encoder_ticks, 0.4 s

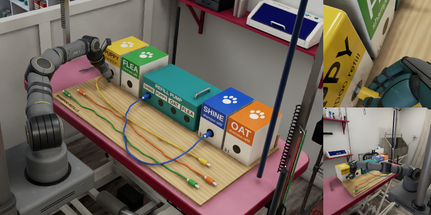R joints -66 73 -71 57 58 60 128, 596 337 898, 54 55 -64, -3 -75 -67, 11, tips 13 26 104, 17 49 105, 4 51 106. Torso joints 512. Base. Camera -536 -992 1889, 63 55 -55, 69 -72 7
1297,2874,1244,2701,2708,2733,3500,11,13,26,104,17,49,105,4,51,106,512,0,0,2048

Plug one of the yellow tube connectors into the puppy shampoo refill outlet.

1309,2878,1245,2682,2707,2738,3505,14,12,24,104,17,50,105,4,52,106,512,0,0,2048
